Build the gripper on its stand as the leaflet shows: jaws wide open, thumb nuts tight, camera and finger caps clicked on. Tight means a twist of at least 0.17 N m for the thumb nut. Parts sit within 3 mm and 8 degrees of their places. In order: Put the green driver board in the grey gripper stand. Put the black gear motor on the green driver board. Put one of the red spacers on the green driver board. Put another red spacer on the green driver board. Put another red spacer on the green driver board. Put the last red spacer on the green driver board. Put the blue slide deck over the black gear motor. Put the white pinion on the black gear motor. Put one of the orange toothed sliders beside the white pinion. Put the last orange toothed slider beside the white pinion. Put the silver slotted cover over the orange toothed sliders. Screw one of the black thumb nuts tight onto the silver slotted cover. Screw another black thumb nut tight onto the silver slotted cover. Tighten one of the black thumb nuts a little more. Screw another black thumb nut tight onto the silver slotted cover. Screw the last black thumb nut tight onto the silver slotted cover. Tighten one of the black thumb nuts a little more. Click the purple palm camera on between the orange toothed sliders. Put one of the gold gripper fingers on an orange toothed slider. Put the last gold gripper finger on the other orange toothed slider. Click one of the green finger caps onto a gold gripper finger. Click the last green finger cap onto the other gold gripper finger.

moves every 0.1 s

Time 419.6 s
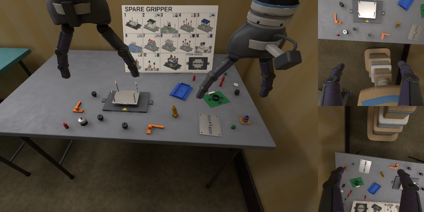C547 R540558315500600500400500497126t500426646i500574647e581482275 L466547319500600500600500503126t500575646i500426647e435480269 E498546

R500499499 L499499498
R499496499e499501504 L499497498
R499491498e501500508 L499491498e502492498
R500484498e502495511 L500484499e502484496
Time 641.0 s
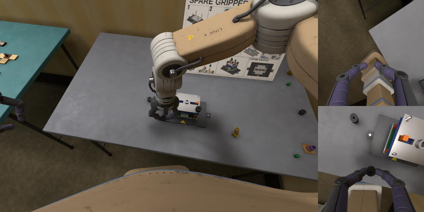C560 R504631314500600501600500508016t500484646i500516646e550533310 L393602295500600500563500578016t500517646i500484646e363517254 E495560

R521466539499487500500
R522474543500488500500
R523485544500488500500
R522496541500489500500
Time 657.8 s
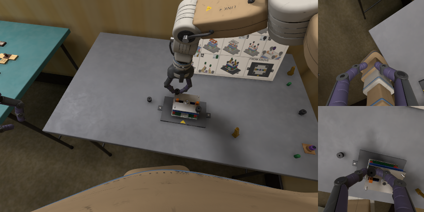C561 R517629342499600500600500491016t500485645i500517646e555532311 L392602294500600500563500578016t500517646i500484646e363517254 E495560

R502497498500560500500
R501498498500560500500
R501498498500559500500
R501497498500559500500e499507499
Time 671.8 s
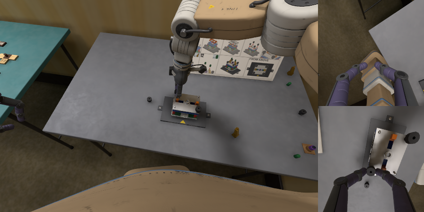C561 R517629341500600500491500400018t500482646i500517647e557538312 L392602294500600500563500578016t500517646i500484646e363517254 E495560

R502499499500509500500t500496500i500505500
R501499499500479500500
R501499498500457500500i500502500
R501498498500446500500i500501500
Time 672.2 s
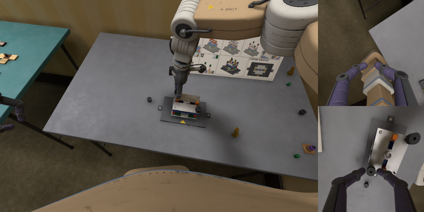C561 R517629342500600500510500401026t500479646i500521647e556537312 L392602294500600500563500578016t500517646i500484646e363517254 E495560

R501498499500444500500
R501498499500443500500t500499500
R501499498500442501500
R502499499500443501500
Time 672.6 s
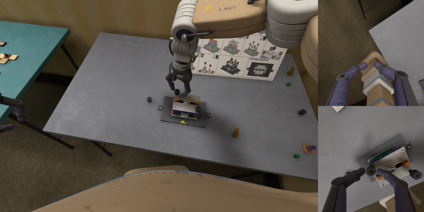C561 R517629341500600500580500440027t500478646i500521647e555532311 L392602294500600500563500578016t500517646i500484646e363517254 E495560

R502499499500443500500
R501498499500444500500e495498499
R501498498500443500500
R502499499500443500500e498502500
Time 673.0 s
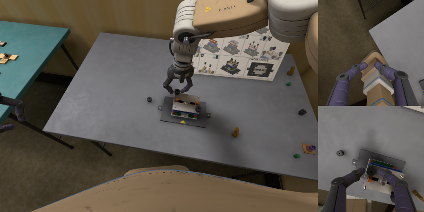C561 R517629341500600500599500516028t500478646i500521647e554529311 L392602294500600500563500578016t500517646i500484646e363517254 E495560

R502499499500442500500t500505500i500495500
R501499499500442501500e498498500
R501498499500447501500t500505500i500495500
R501498499500466500500t500505500i500498500
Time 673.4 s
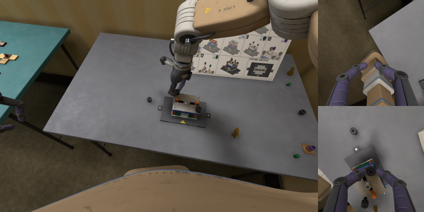C561 R517629342500600500557500582020t500482646i500518647e553528311 L392603294500600500563500578016t500517646i500484646e363517254 E495560

Rt500503499i500495498
R501499499500498500500t500510496i500485494
R502499499t500516493i500476489
Rt500517492i500474488
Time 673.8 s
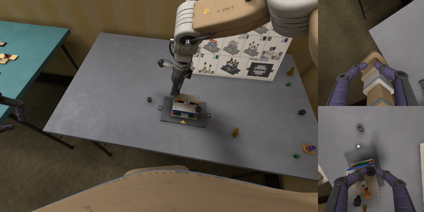C561 R517629342500600500546500589018t500483646i500517646e552527310 L392603294500600500563500578016t500517646i500484646e363517254 E495560

Rt500518492
R502498498500503500500t500520490i500471485
R502498498500517500500t500527486i500462478
R501499498500533500500i500461477
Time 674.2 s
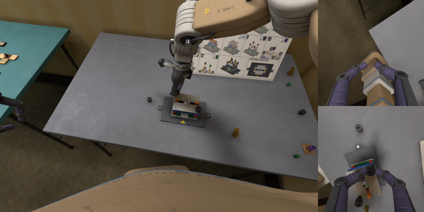C561 R517629341500600500554500584016t500484645i500516646e553528311 L392603294500600500563500578016t500517646i500484646e363517254 E495560

R501498499500541500500t500527486
R501498499500543500500
R501498498501543500500
R501498498501543500500
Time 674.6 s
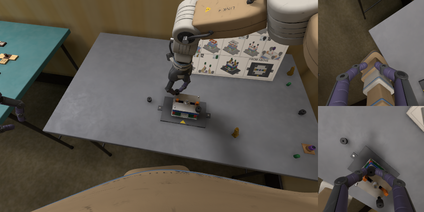C561 R517629342500600500592500538015t500484645i500516646e554532311 L392603294500600500563500578016t500517646i500484646e363517254 E495560

R501498498500543500500
R501498499500543500500
R501498499500543500500
R501498499500543500500
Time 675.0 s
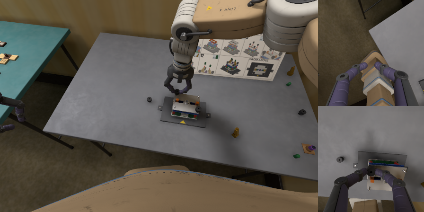C561 R517629341500600500598500479015t500484645i500516646e556535311 L392603294500600500563500578016t500517646i500484646e363517254 E495560

R501498498500543500500
R501498498501544500500
R502498498501543500500e500503500
R502498499500541500500
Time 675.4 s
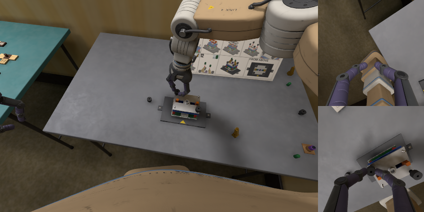C561 R517629341500600500567500426015t500484645i500515646e556538311 L392603294500600500563500578016t500517646i500484646e363517254 E495560

R502498499500531500500e497499499
R501498498500521501500
R501499499500498500500
hold
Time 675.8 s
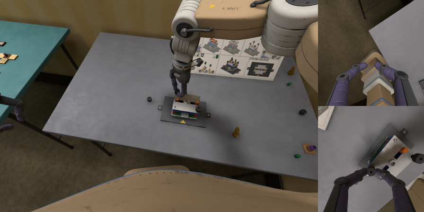C561 R517629341500600500545500411015t500485645i500515646e556537311 L392602294500600500563500578016t500517646i500484646e363517254 E495560

hold
hold
hold
R502498498500506501500
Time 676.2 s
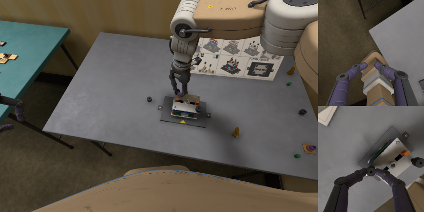C561 R517629342501600500549500413015t500485645i500516646e556537312 L392602294500600500563500578016t500517646i500484646e363517254 E495560

R502498498500513501500
R502498498500517501500
R501498498501517500500
R501498498500511500500
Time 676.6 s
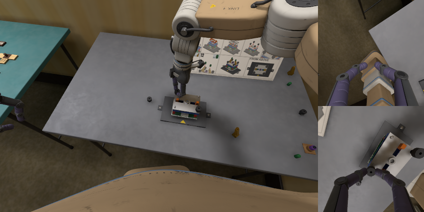C561 R517629341500600500529500404015t500484645i500515646e557538312 L392602294500600500563500578016t500517646i500484646e363517254 E495560

R501498498500504500500
hold
hold
R501498498500504500500e496497499
R501498498500508500500e496497499
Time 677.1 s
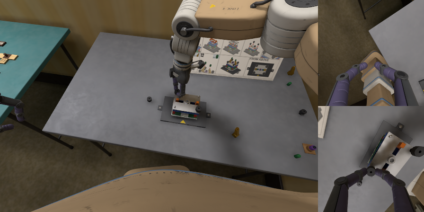C561 R517629341500600500526500403015t500484645i500515646e557538311 L392602294500600500563500578016t500517646i500484646e363517254 E495560

hold
R501498498500503500500
hold
hold
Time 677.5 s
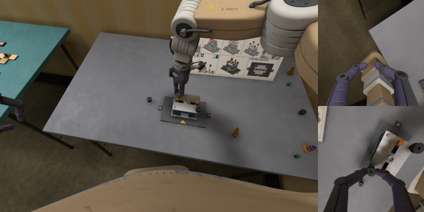C561 R517629341500600500521500402015t500484645i500515646e556538311 L392602294500600500563500578016t500517646i500484646e363517254 E495560

R502498498500493500500
R502498498500486500500
R502498498500482500500
R501499498500483501500
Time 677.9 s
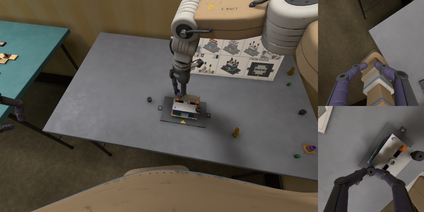C561 R517629341500600500540500408015t500484645i500515646e556537311 L392602294500600500563500578016t500517646i500484646e363517254 E495560

R501499498500489501500
hold
hold
R501498498500507500500
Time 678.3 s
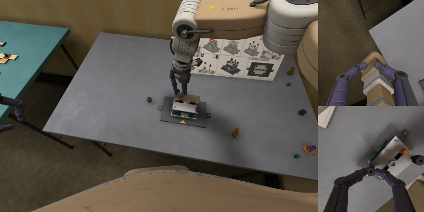C561 R517629341500600500544500410015t500484645i500515646e557536312 L392602294500600500563500578016t500517646i500484646e363517254 E495560

R501498498500514500500
R502499498500518500500
R502499498500517500500
R501498498500511500500
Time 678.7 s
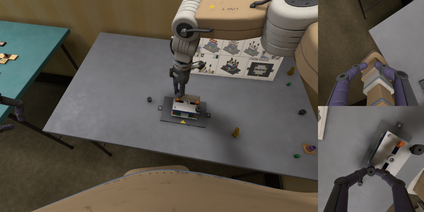C561 R517629341500600500522500402015t500484645i500515646e557538312 L392602294500600500563500578016t500517646i500484646e363517254 E495560

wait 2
Rt500521490i500470485
Rt500507497i500489496
Rt500499500i500501500
Rt500497500i500503500
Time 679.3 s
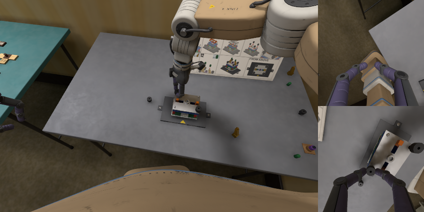C561 R517629341500600500521500402019t500482646i500517646e557538312 L392602294500600500563500578016t500517646i500484646e363517254 E495560

R502499499t500496500i500505500
hold
hold
Rt500499500i500502500
Rt500499500
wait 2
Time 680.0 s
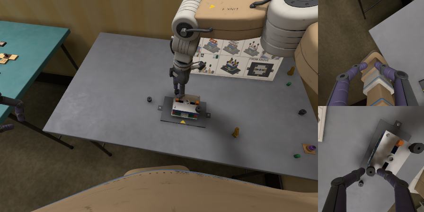C561 R517629341500600500521500402028t500478646i500522646e557538312 L392602294500600500563500578016t500517646i500484646e363517254 E495560

R501488498501497500500t500498500i500502500
R502478497501491500500e502480501
R506477494500481500500e505473500
R511483489500471500500e511478499
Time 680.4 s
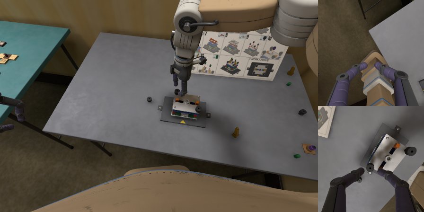C561 R518623341500600501534501406031t500476646i500523646e559531312 L392602294500600500563500578016t500517646i500484646e363517254 E495560

R514490485499466500500e515486500 Le501500502
R516495483499464500500e516490500
R515496484500465500500e516491500
R516500482500464500500e518497500
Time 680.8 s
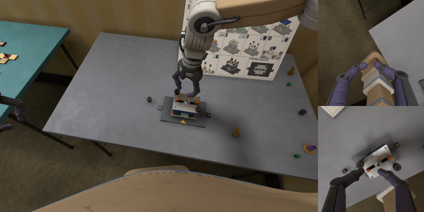C560 R523620335500600500575500434031t500476646i500524646e566525312 L392602294500600499563500578016t500517646i500484646e363516254 E495560

R516497483500465500500e516494499
R516497483499465500500
R516498483499465500500
R516498482500464500500
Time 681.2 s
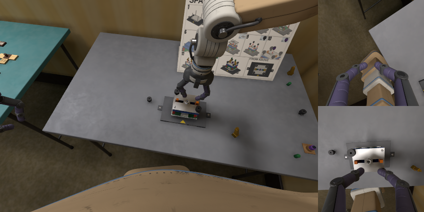C561 R530620328500600500598500479031t500476646i500524646e574522311 L392602294500600499563500578016t500517646i500484646e363517254 E495560

R515498483500465500500
R515499484500466500500
R513503486499472500500
R510508490499481500500
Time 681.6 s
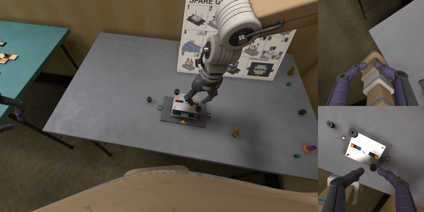C560 R535620322499600500597500525031t500476646i500524646e579520310 L392602295500600500563500578016t500517646i500484646e363517254 E495560

R506507494500490500500
hold
hold
hold
hold
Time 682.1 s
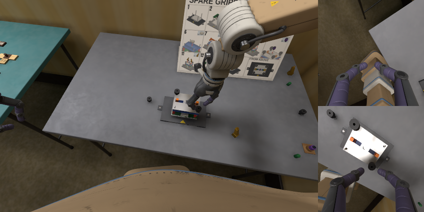C560 R536622320499600500594500534031t500476646i500524646e580521310 L392602294500600500563500578016t500517646i500484646e363517254 E495560

hold
R501499500
hold
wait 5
R502507499
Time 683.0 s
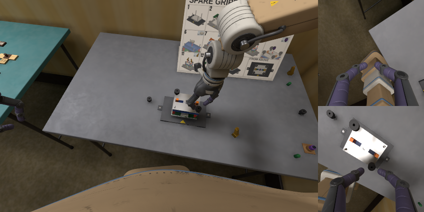C560 R536622321499600500594500534031t500476646i500524646e580521310 L392602295500600500563500578016t500517646i500484646e363517254 E495560

R502515500t500504500i500496500
R502516500
R501511499t500504500i500496500
R501506499500501500500t500504500i500496500
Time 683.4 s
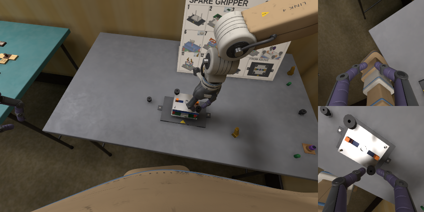C561 R537628321500600500594500534024t500480646i500520646e579525311 L392602294500600500563500578016t500517646i500484646e363517254 E495560

Rt500504500i500496500
R501499499t500504500i500496500
Rt500503499i500496499
Rt500509496i500486494
Rt500515493i500477489
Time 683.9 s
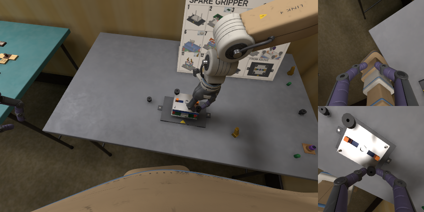C560 R537629321500600500594500533018t500483646i500518646e579526311 L392602295500600500563500578016t500517646i500484646e363517254 E495560

R501499499500503500500t500519491i500471486
R501498499500517500500t500525487i500464479
R501498499500533500500t500526486i500463478
R501498499500541500500i500463478e500506500
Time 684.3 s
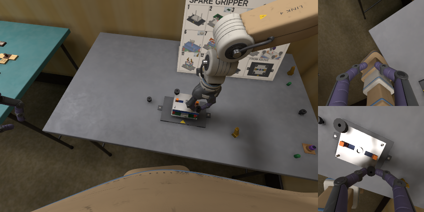C561 R537629321500600500599500510016t500484645i500516645e580527311 L392602294500600500563500578016t500517646i500484646e363517254 E495560

R501498499500543500500
R501498499500544500500
R501498499500544500500i500462478
R501498498500543500500
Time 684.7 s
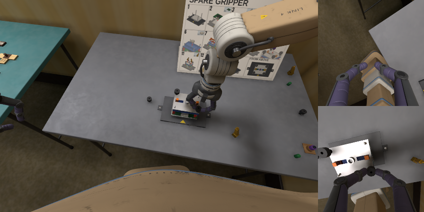C561 R537629321500600500587500451015t500484645i500516645e581529311 L392602294500600500563500578016t500517646i500484646e362517254 E495560

R501498498501543500500
R501498498500543500500e500504500 Le501500503
R500498499500542500500
R500498499500543500500
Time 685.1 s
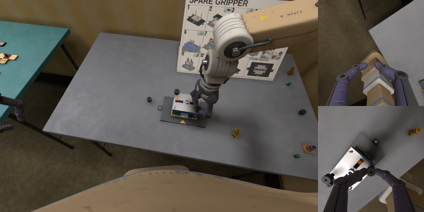C561 R537629321500600500543500410015t500484645i500516646e582532311 L392602294500600499563500578016t500517646i500484646e362517254 E495560

R500498498500544500500
R501498498500544500500
R500498499500542500500
R500498499500532500500
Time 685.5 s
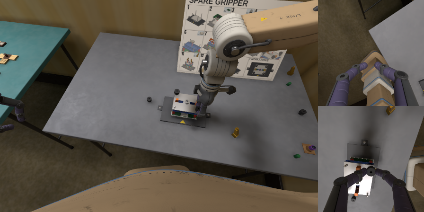C561 R537629321500600500484500401016t500484645i500516646e583535311 L392602294500600499563500578016t500517646i500484646e362517254 E495560

R500498498500522500500
R501499499500491500500
hold
hold
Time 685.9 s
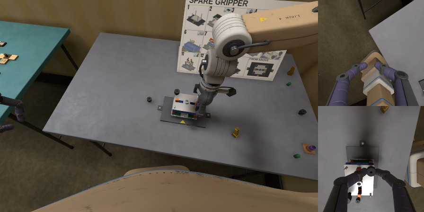C561 R537629321500600500481500402015t500484645i500516646e583536311 L392602294500600500563500578016t500517646i500484646e362517254 E495560

hold
hold
R500498499501508501500
R500497498501516501500
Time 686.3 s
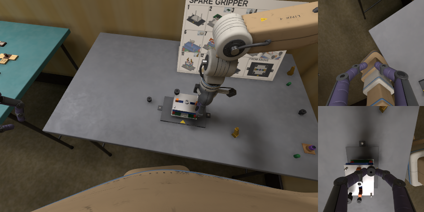C561 R537629321500600500474500403015t500484645i500516646e583536311 L392602294500600500563500578016t500517646i500484646e362517254 E495560

R500497498500519501500
R500497499500518500500e497498501
R500497499500512500500
hold
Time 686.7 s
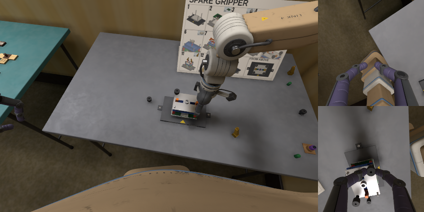C561 R537629321500600500456500410016t500484645i500516646e583536311 L392602294500600500563500578016t500517646i500484646e362517254 E495560

hold
Rt500520491i500471485
Rt500507497i500489496
Rt500499500i500501500
Rt500497500i500503500
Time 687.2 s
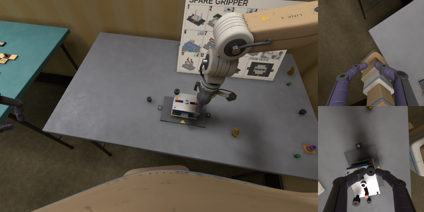C561 R536628321500600500455500410020t500481646i500517646e583536311 L392602294500600500563500578016t500517646i500484646e362517254 E495560

Rt500497500i500503500
hold
hold
Ri500502500
Rt500499500i500502500
Ri500502500
Rt500499500
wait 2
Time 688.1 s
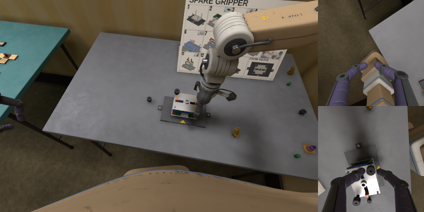C560 R536628321500600500455500411027t500478646i500522646e583535311 L392602294500600500563500578016t500517646i500484646e362517254 E495560

R502486498e500486500
R506474498e503472498
R521471496e517472493
R537475492e533475487
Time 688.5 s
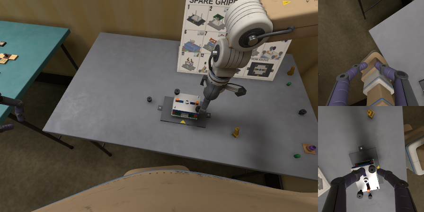C560 R542619320500600501455501411028t500478645i500522646e587527310 L392602294500600499563500578016t500517646i500484646e363516254 E495560

R547478491e541477482
R551479490e543482478
R552482490e544488474
R552482490
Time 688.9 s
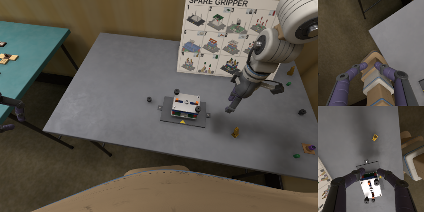C560 R562612316499600501455500411028t500478645i500522646e605520300 L392602295500600499563500578016t500517646i500484646e362517254 E495560

R551481490
R551481490
R548483491e529494467
R542485492e523493470
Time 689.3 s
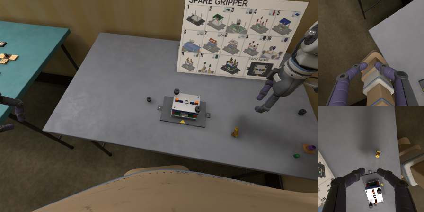C560 R582605313499600500455500411028t500478645i500522646e622518285 L392602295500600500563500578016t500517646i500484646e362517254 E495560

R532488494e516496477
R522492496
R512495497
hold
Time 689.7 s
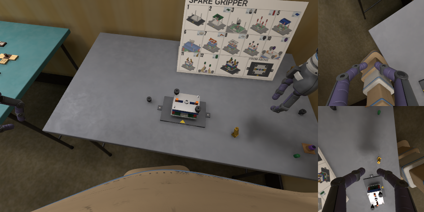C560 R590602312499600500455500411028t500478645i500522646e628517277 L392602295500600500563500578016t500517646i500484646e362517254 E495560

hold
hold
hold
hold
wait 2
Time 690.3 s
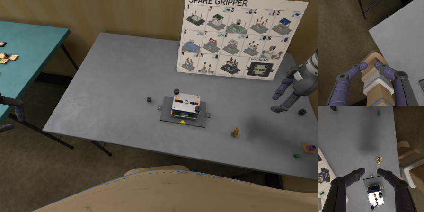C560 R590602312500600500455500411028t500478645i500522646e628517277 L392602295500600500563500578016t500517646i500484646e362517254 E495560

B501496500
B503484499
B506469498
B509456498
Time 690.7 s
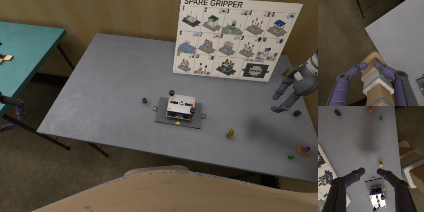C560 R591602312500600500455500411028t500478645i500522646e627517277 L393602295501600500563500578016t500517646i500484646e362517254 E495560

B511449498
B511447497
B509455497
B506467498
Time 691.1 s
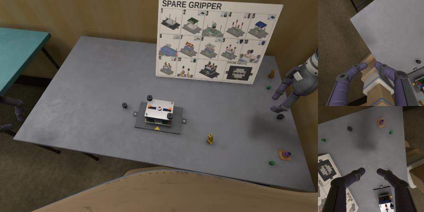C561 R589603311499600500455500411028t500478645i500522646e624517276 L391602294500600499563501578016t500517646i500484646e359517253 E495560

B503483499
hold
hold
hold
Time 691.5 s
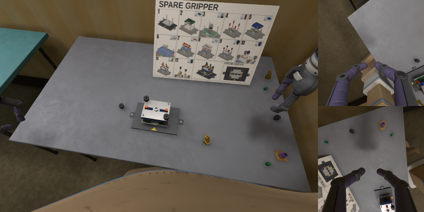C560 R590602312500600500455500411028t500478645i500522646e628517278 L392602295500600500563500578016t500517646i500484646e362517254 E495560

hold
hold
hold
R499498499
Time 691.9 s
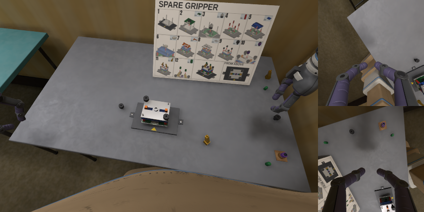C560 R590602312500600500455500411028t500478645i500522646e627517277 L392602295500600500563500578016t500517646i500484646e362517254 E495560

hold
hold
hold
L511505506500489500500t500510500i500490500
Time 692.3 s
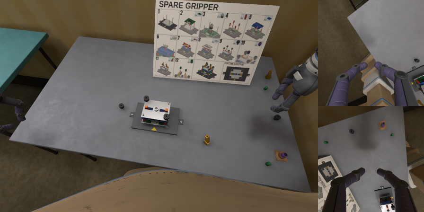C560 R590602312500600500455500411028t500478645i500522646e627517278 L392602295500600500562500578017t500517646i500484646e362517254 E495560

L523512514500478500500
L533518521500468500500
L537521524501464500500
L539522524501462500500
